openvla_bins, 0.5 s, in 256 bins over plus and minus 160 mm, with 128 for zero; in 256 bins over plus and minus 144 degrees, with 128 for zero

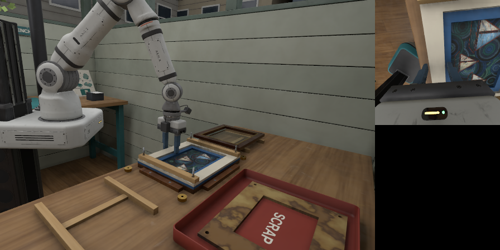R -66 93 858, -5 97 26, 78 20 -60, 48. Base. Camera 351, 5 -96 -26

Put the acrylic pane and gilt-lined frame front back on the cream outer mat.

130 105 123 128 128 128 109 128 128 128
